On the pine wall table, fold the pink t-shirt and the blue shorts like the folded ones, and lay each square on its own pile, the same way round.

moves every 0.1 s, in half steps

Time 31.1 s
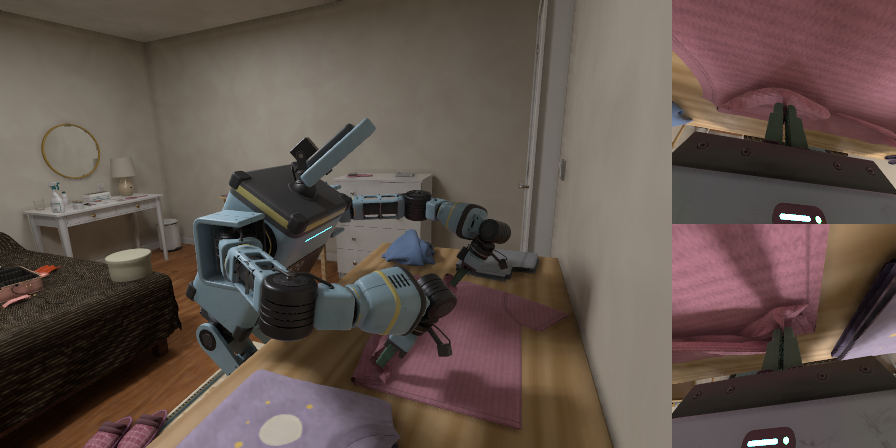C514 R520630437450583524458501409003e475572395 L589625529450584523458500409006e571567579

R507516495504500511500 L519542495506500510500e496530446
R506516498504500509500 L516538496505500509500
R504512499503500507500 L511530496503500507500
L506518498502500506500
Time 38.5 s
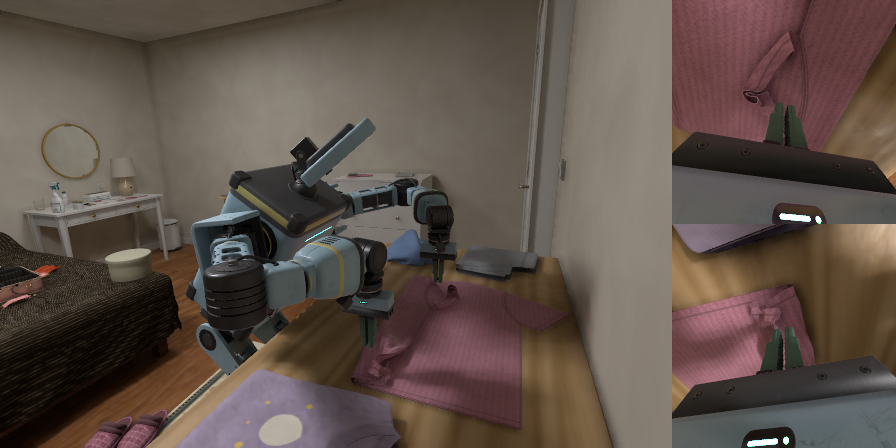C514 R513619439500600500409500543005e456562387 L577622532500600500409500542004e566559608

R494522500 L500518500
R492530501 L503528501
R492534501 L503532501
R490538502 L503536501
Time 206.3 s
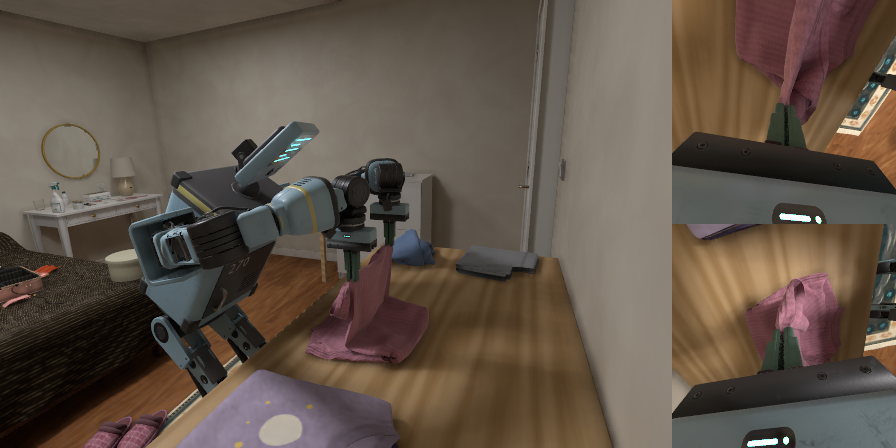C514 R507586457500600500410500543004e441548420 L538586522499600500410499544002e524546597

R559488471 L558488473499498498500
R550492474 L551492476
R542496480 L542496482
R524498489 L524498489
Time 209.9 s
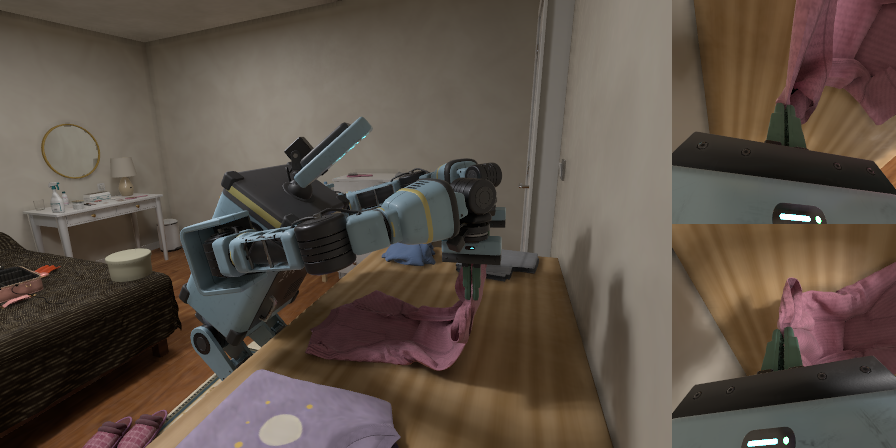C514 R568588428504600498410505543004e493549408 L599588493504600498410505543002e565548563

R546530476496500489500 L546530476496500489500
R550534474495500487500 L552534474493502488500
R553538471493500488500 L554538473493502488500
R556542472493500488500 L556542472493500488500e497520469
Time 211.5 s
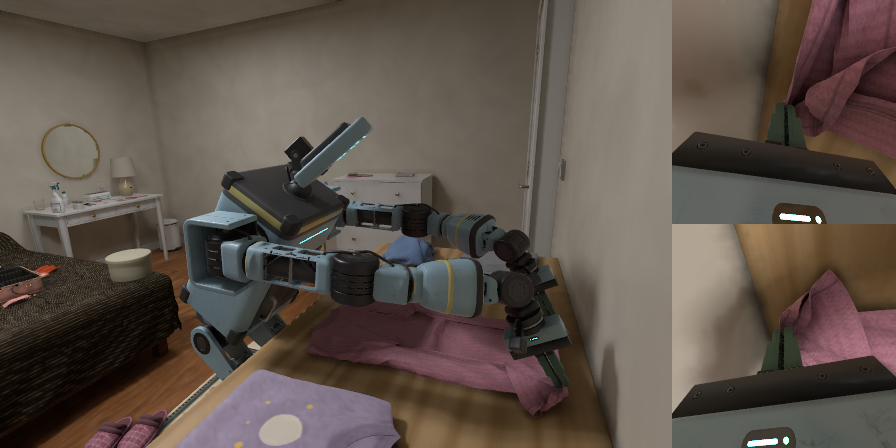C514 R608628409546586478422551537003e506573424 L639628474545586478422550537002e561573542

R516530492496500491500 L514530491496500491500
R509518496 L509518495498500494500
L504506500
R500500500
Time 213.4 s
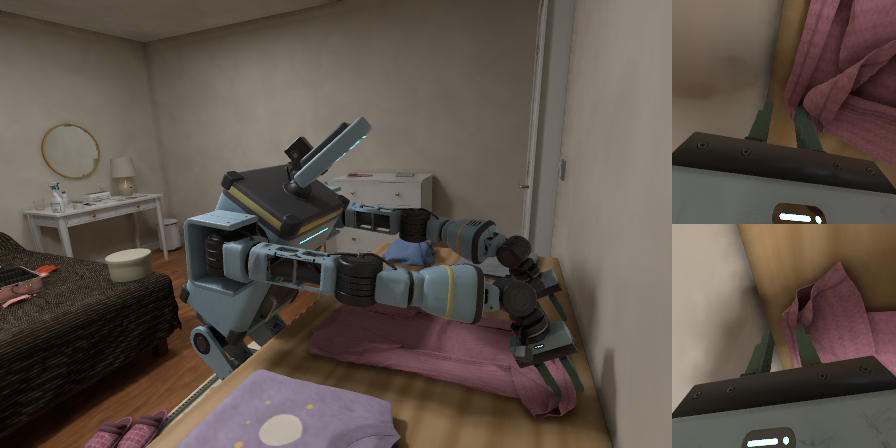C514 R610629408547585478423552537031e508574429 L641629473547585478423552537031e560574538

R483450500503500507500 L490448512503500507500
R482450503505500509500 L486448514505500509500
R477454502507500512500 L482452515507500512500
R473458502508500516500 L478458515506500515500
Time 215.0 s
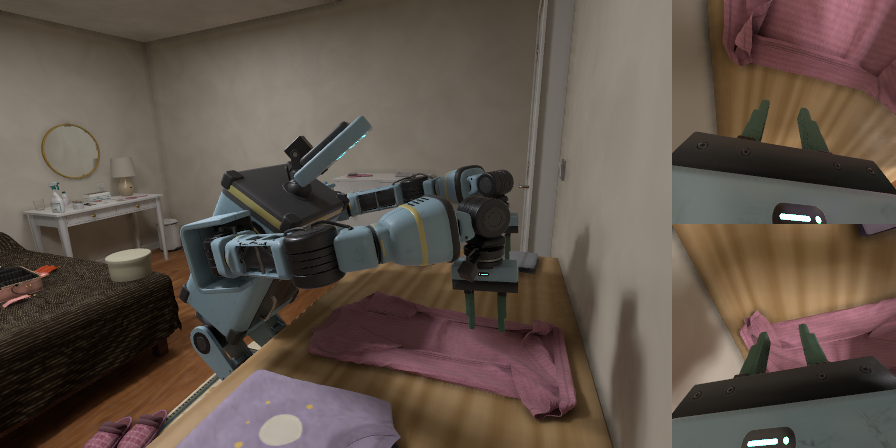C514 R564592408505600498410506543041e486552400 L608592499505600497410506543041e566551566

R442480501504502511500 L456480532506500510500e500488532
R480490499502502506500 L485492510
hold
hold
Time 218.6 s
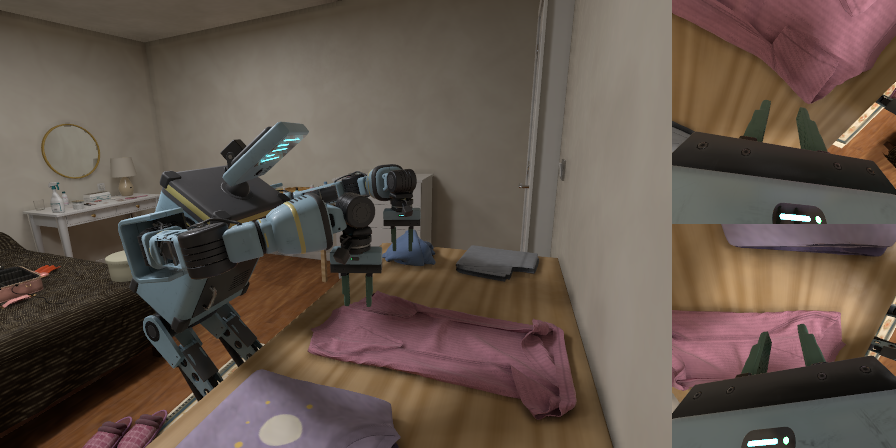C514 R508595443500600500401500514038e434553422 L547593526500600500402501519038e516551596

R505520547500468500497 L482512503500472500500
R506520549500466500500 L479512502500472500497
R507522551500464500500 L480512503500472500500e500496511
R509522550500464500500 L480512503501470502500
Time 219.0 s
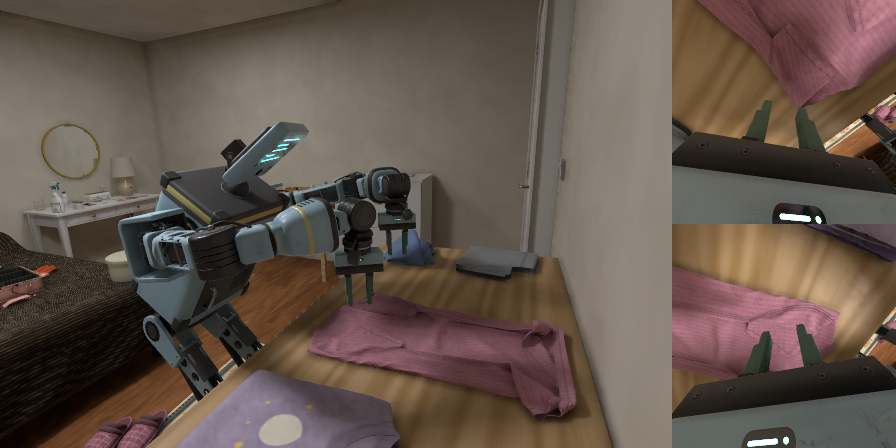C514 R509600454500600500401500488035e437556424 L542595527501600500400501498035e516551599

R509522550500464500500 L480512503498470501500
R507522551500464500500 L480514503498470501500
R507522551501464502497 L480512503500470500500
R507522551501464502500 L481512501500470500497
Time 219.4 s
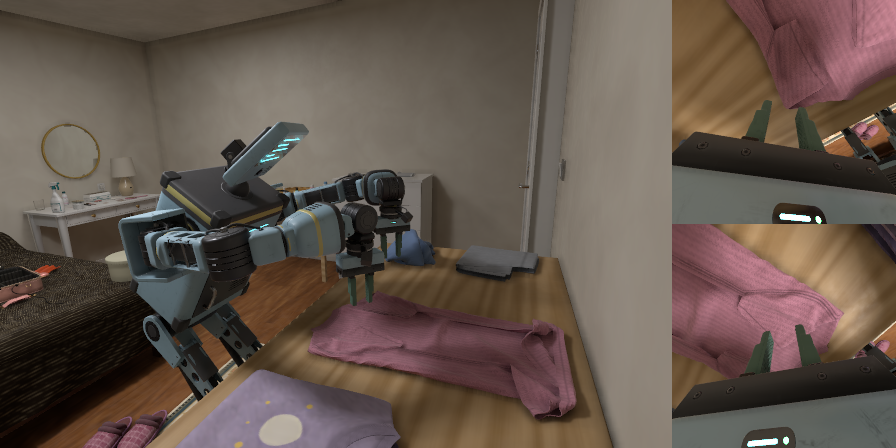C514 R511605465499600500408499462032e442558429 L538598527501600500403501475035e516552601

R508520548502466499500 L482512503500472500500
R506520545502470499500 L482512505501474502500
R505518541500472500500 L484510502501476502500
R506518538500472500500 L485510501500478500500
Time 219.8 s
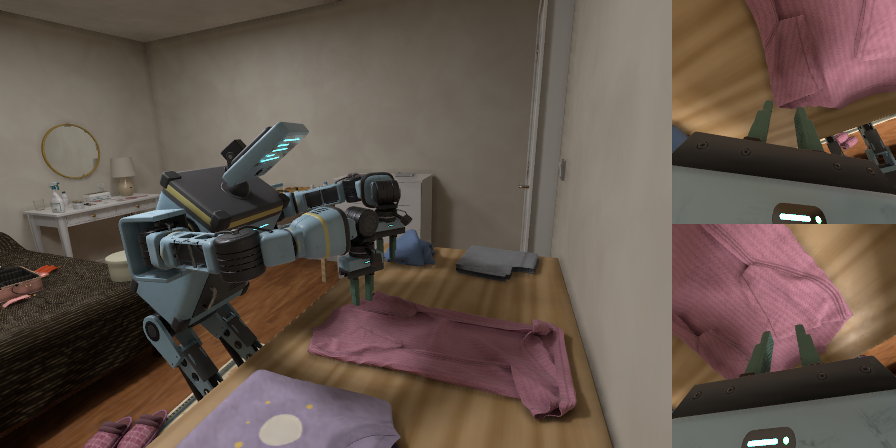C514 R512609474500600500419500442032e446560433 L534600528500600500410500457032e516553603

R505516536500474500500 L486508503500480500500e498494507
R504514533500478500500 L486508503498482501500
R504512526500482500500 L489506500498484501500
R502510521500484500500 L492506501500486500500
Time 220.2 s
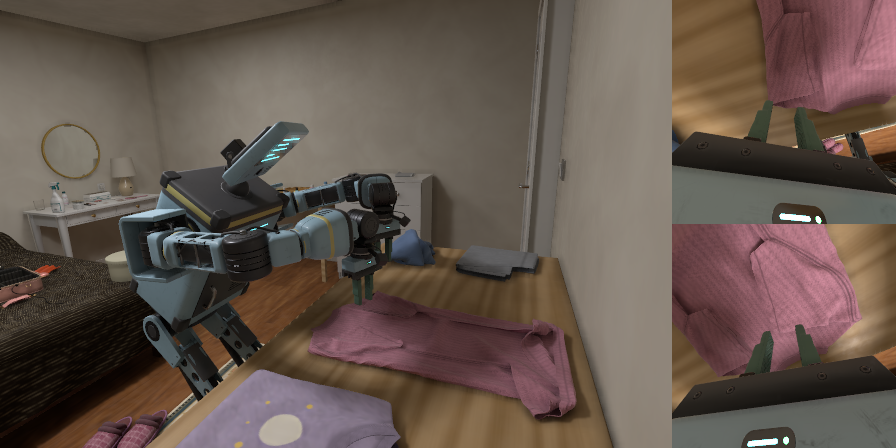C514 R513612481500600500429500430032e449562437 L532602528500600500416500445032e516552604

R502506512
L498500501
R500500500
hold
R500502500
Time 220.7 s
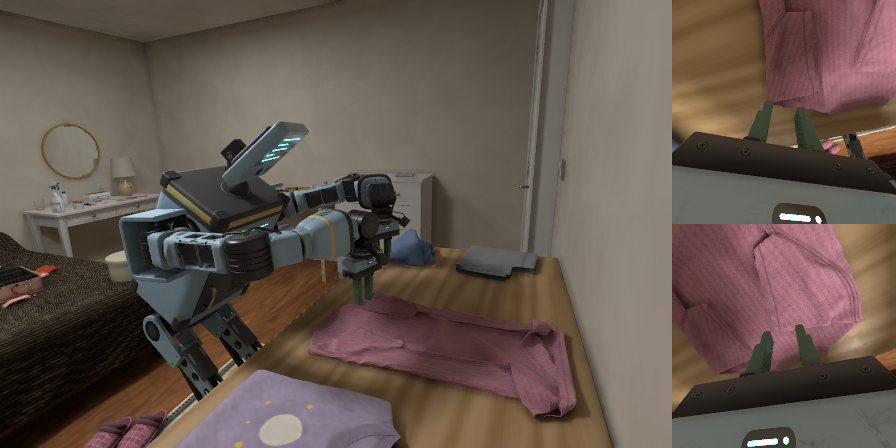C514 R513612482500600500431500428032e449562438 L531602529500600500417500444032e516552604

R500514504
R498528511498500501500
R498538516
R496544519499502503500
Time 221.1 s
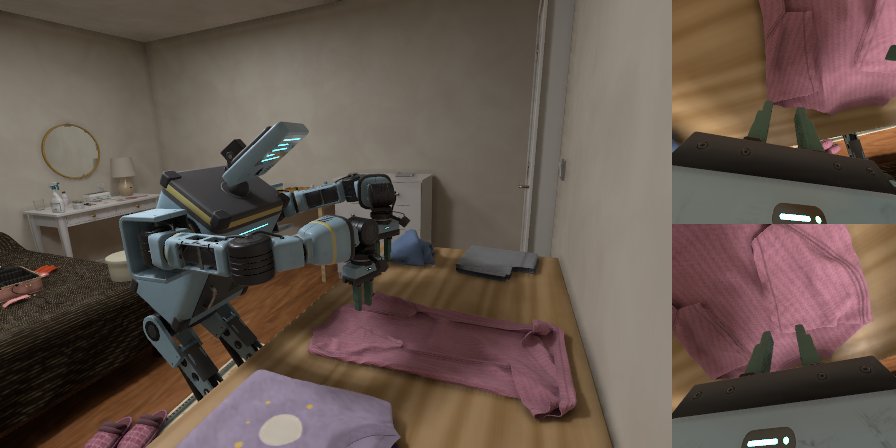C514 R513619484499600499431499428032e450565439 L531602529500600500417500444032e516552604

R496548519499504503500
R498550516497504503500
R497550514
R497546510496502501500
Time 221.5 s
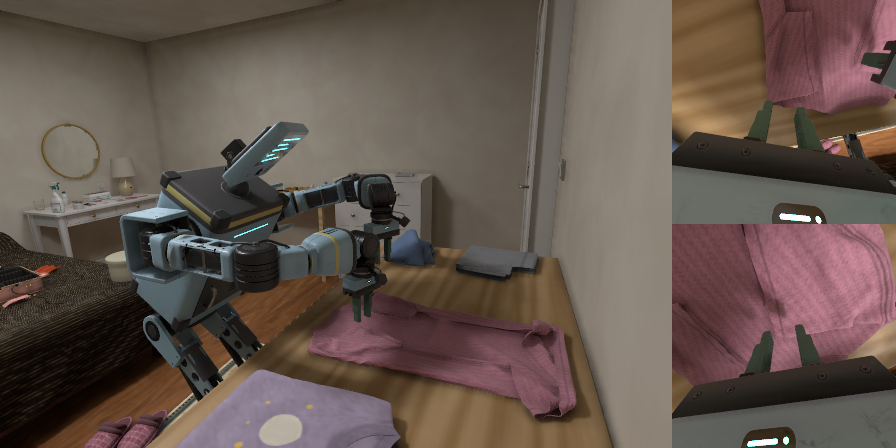C514 R512629488497600498429496430032e452570442 L531602529500600500417500444032e516552604

R499540503
R501534502
R500528500e501508502
R500524500
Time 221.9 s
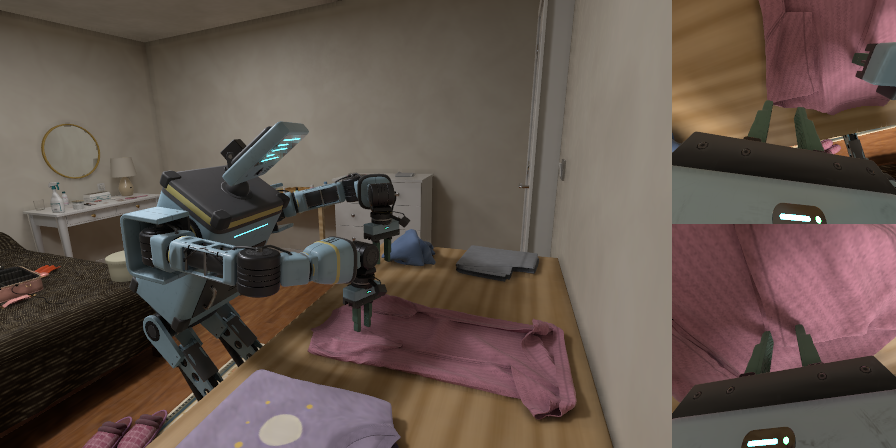C514 R512636488497600496429495430032e453574443 L531602529500600500417500444032e516553604

R500518500
R500514500
hold
R500512500501500502500
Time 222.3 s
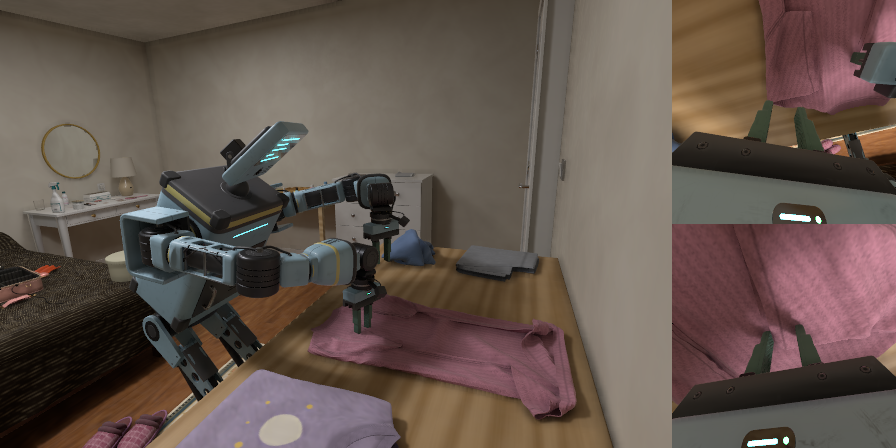C514 R512637488497600497429496430032e453574443 L531602529500600500417500444032e516552604

hold
hold
R501508502500500500493
R503506503500500500490
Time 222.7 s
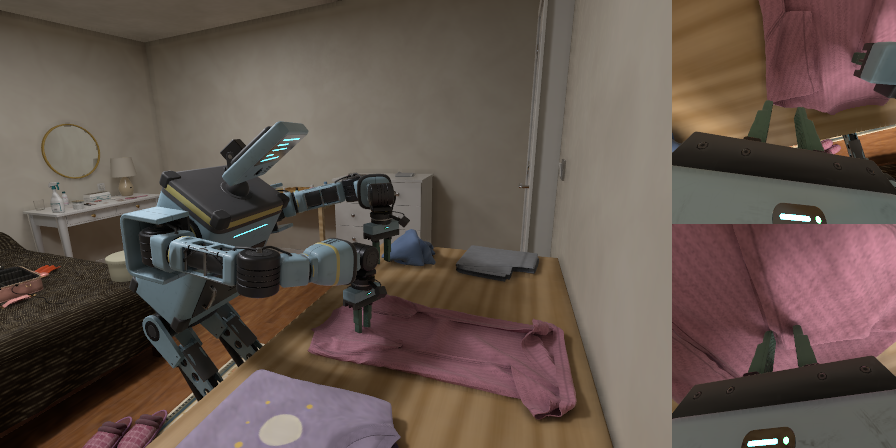C514 R512637488497600497429496430023e453574443 L531602529500600500417500444032e516553604

R504506505
R504506505499500503490
R504506505500500500490
R504506505500500500497
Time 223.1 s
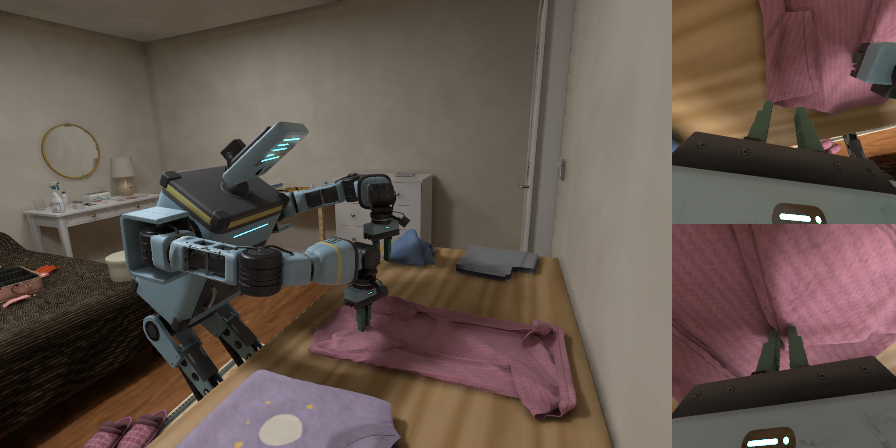C514 R513637489497600497429496430011e453574444 L531602529500600500417500444032e516553604

R506506504
R506506504500500500496
R504506505
R504506505
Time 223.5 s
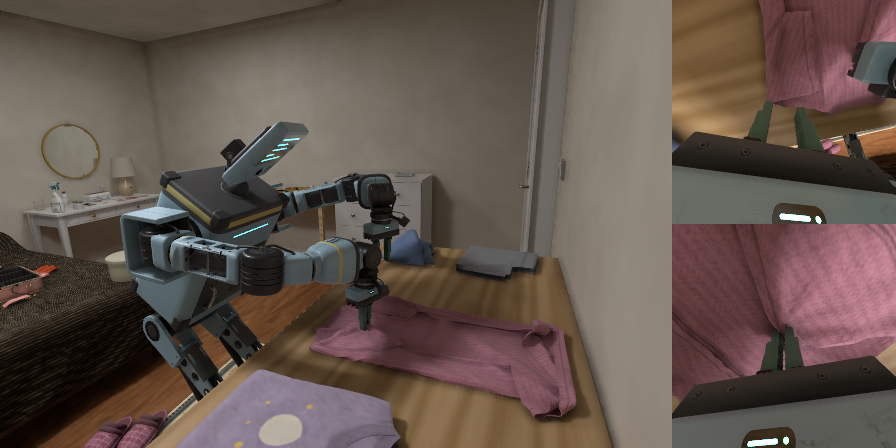C514 R514637490497600496429495430005e454574446 L531602529500600500417500444032e516553604

R504506505
R505508507
hold
hold
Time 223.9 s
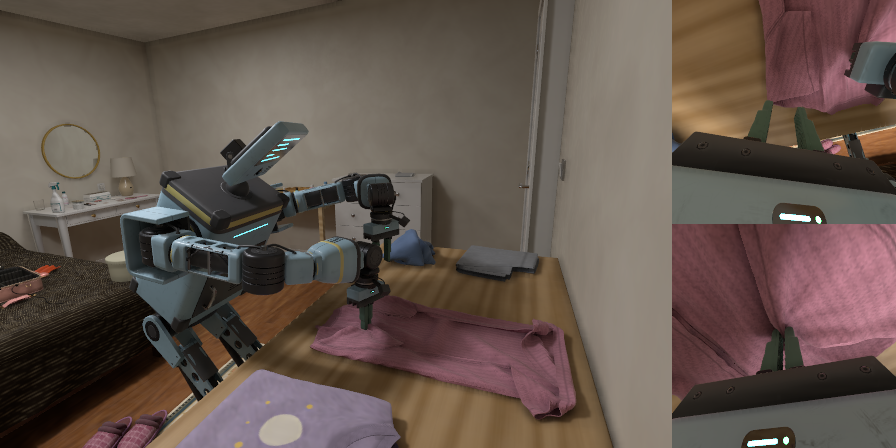C514 R515637491497600496429495430005e455574447 L531602529500600500417500444032e516552604

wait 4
R503498501
R503490501502502499500
R503480501503502497495
R503470501503502497500
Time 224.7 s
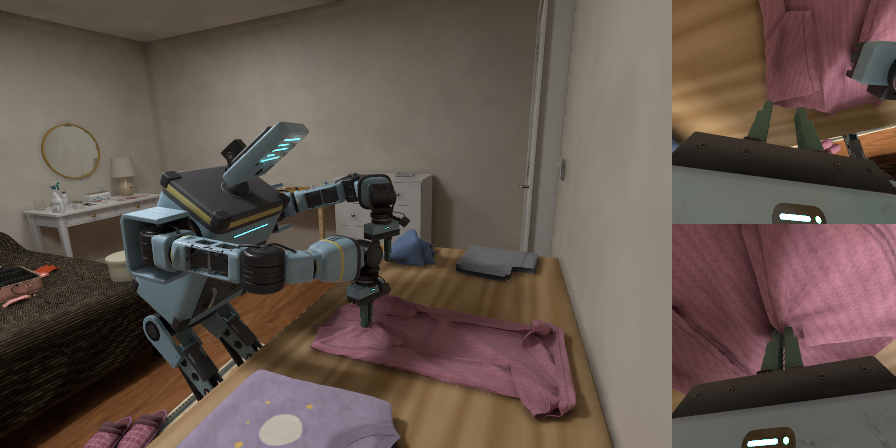C514 R515635491498600497428497431003e454573446 L531602529500600500417500444032e516553604

R503468501503504497500
R503470503
R503474501504502499500
R501478502504502499500
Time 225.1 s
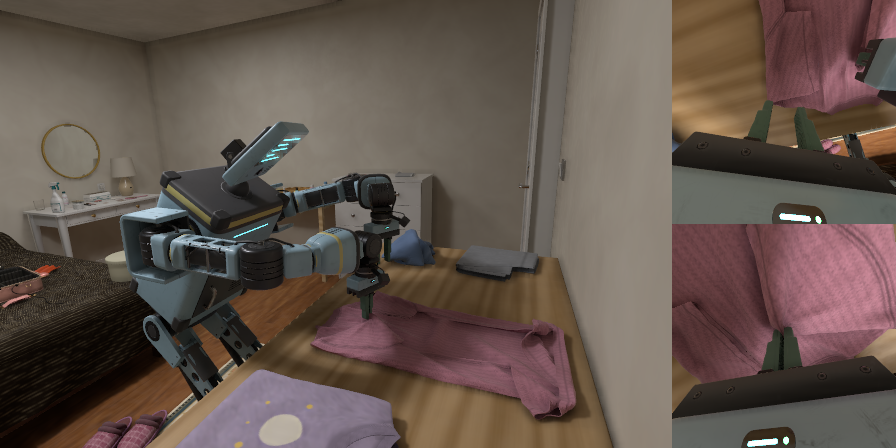C514 R516629491499600500427499432003e454570445 L531602529500600500417500444032e516552604

hold
hold
hold
R502500499
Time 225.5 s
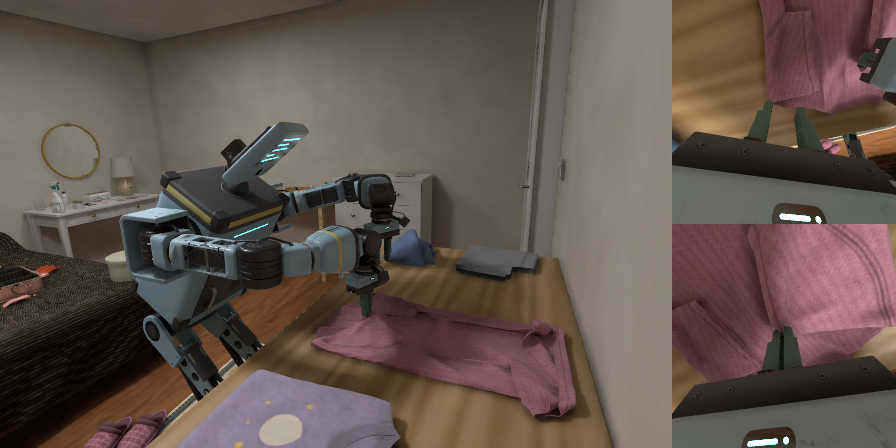C514 R516627491500600500426500432003e454570445 L531602529500600500417500444032e516552604

hold
hold
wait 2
R503496503500502500500 L502500506500494500500
R508492505500504500500 L503500514500490500500
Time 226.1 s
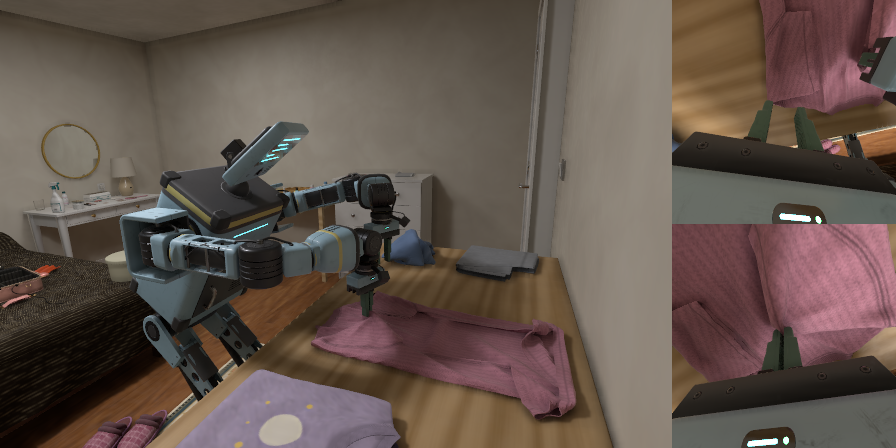C514 R516627491500600500426500433003e454570445 L531602529500600500418500442032e516553605

R514490508499506498500 L503500520500488500500
R516492509499506498500 L504500522500484500500
R518494508500508500500 L505500524500482500500
R519494510500508500500 L506500526500480500500
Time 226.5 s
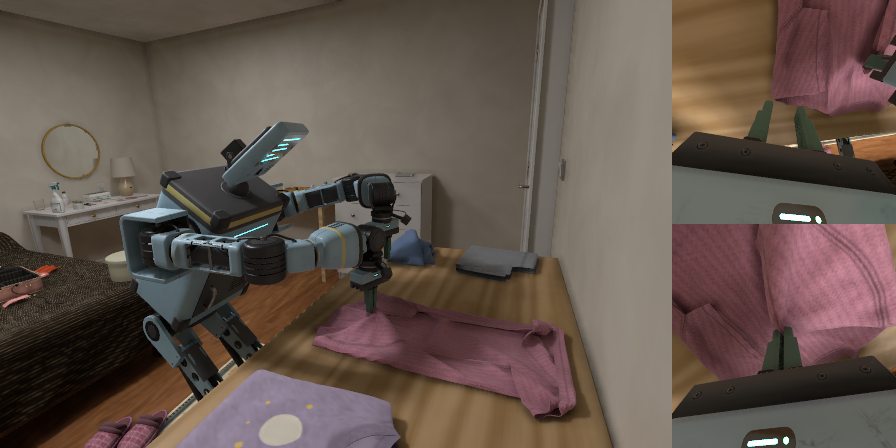C514 R519625493500600500423500436003e456569449 L532602534500600500425500433032e516553609

R519496510500508500500 L506500528500480500500
R520500512500508500500 L504500528500478500500
R518506513500508500500 L504500528500478500500
R517510511499508498500 L504500528500478500500
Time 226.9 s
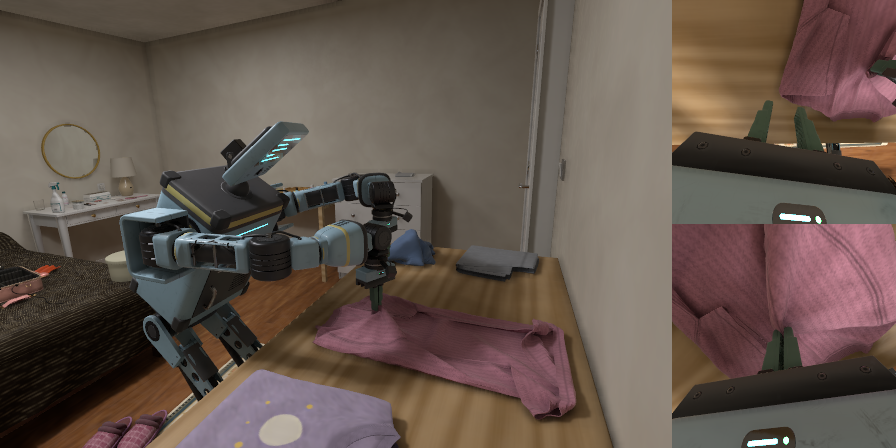C514 R523625496500600500419500441003e458569454 L534602540500600500437500422032e515553614

R516518509499508498500 L504502526500478500500
R515526511500508500500 L505500524500480500500
R514530509500506500500 L504500522500482500500e494492517
R512528508500506500500 L503500520500484500500
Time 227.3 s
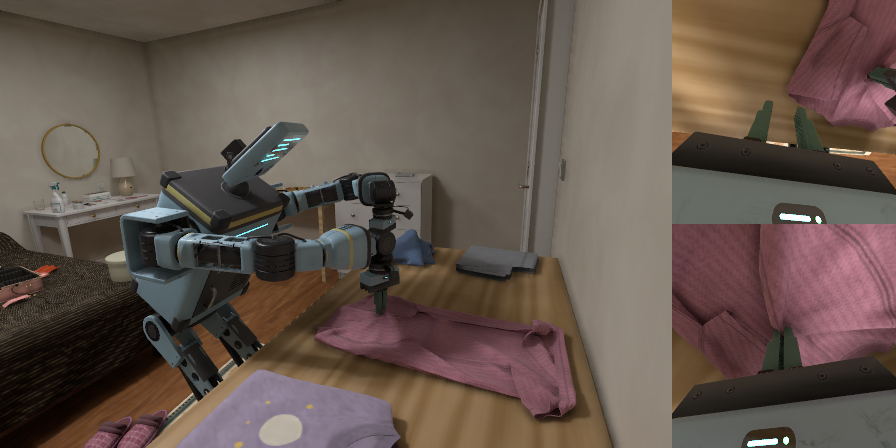C514 R527630498500600500416500446003e460572459 L535602545500600500450500414032e514553619

R508526505 L502500516500486500500
R507522506500504500500 L501500513500488500500
R503514503
L501500502
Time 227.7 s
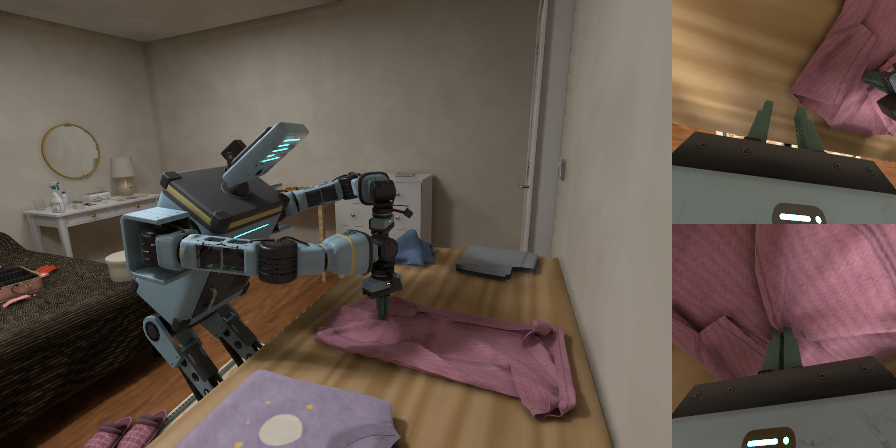C514 R528635499500600500415500448003e460574462 L535602548500600500457500410032e513553622

hold
hold
R501500502
R501500504
R500500506
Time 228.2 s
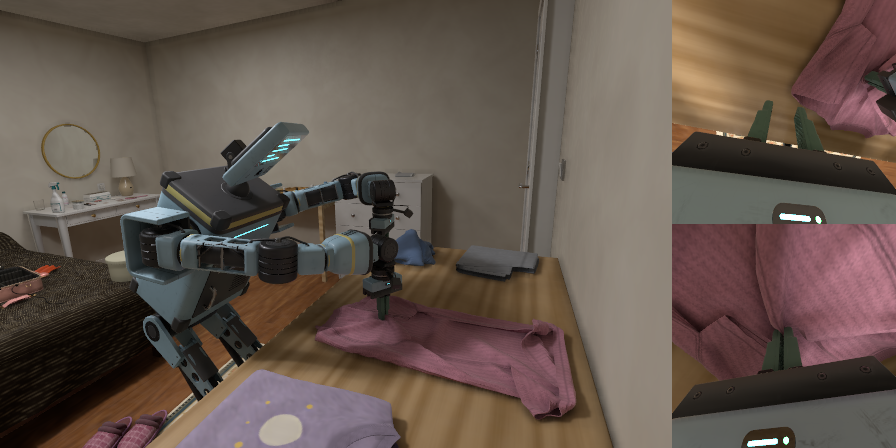C514 R528635499500600500415500448003e461574462 L535602548500600500457500410032e513553622

R497502510
R499502513
R499502513
R499502513
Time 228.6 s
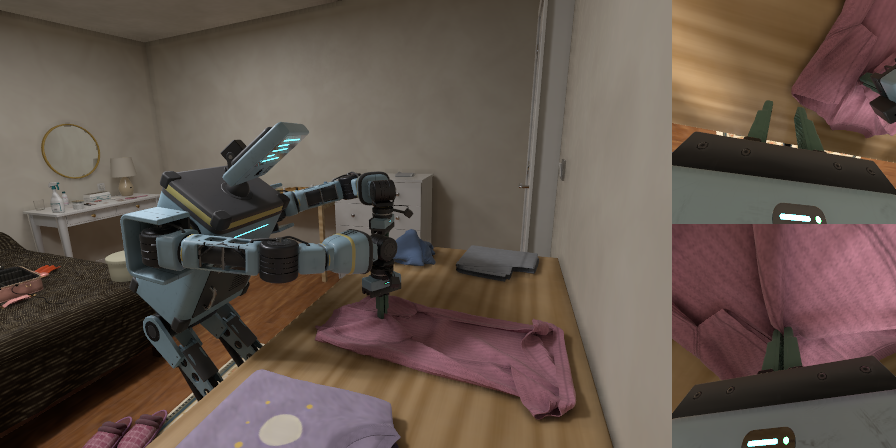C514 R528635502500600500415500448003e461574464 L535602548500600500457500410032e513553622

R498502511
R499500509
hold
hold
hold
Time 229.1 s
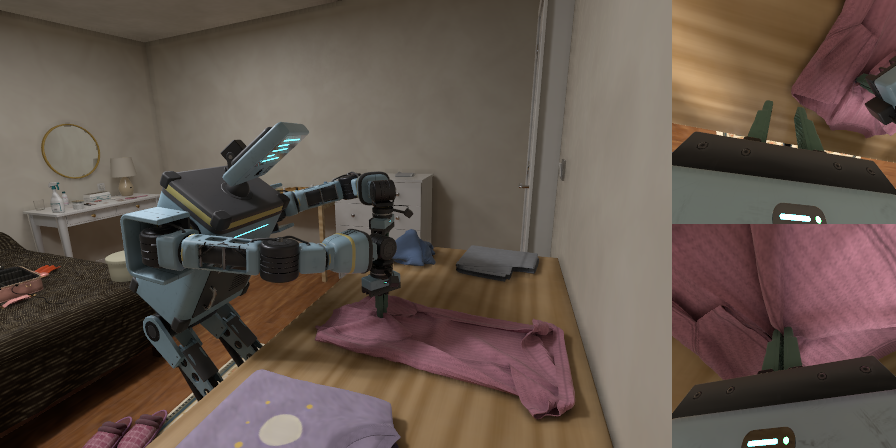C514 R528635503500600500415500448003e461575464 L535602548500600500457500410032e513553622

R500500500500500500510
R503502503500500500507
R509504507500500500509
R511504506
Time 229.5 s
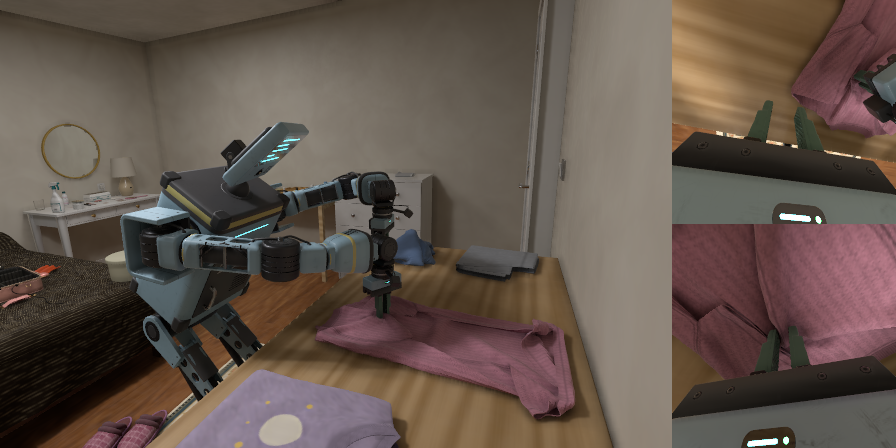C514 R529635504500600500415500448017e461575466 L535602548500600500457500410032e513553622

R508502505500500500510
R505500502
R503498501
R501486497
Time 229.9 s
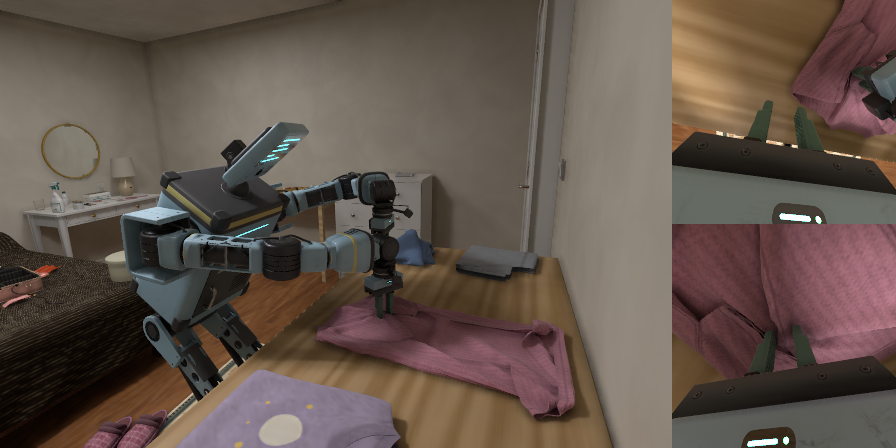C514 R530635505500600500415500448025e462575468 L535602548500600500457500410032e513553622

R499474496500500500505 L499502498
R495462493
R492458490 L499504496
R489456483500494500500 L498504494
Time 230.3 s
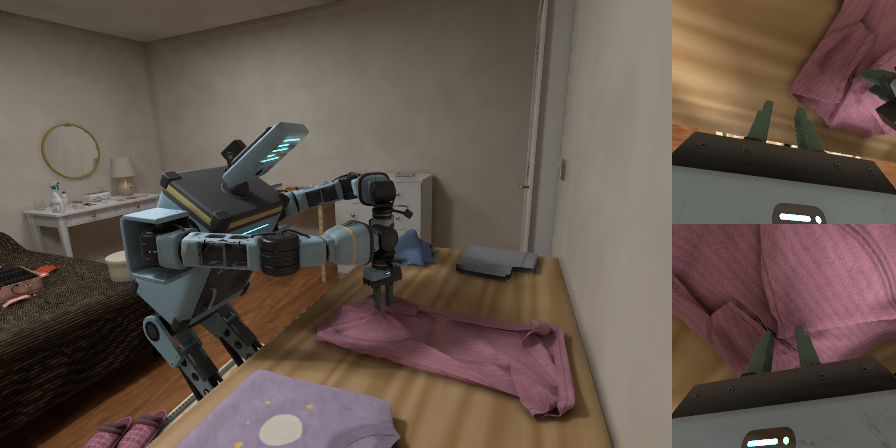C514 R529627503500600500415500447030e462571466 L535603547500600500457500410032e513553621

R486454473500488500500 L496506489
R476452460500486500500 L491510482
R467448448500486500500 L489514476
R459450437500486500500 L487516473
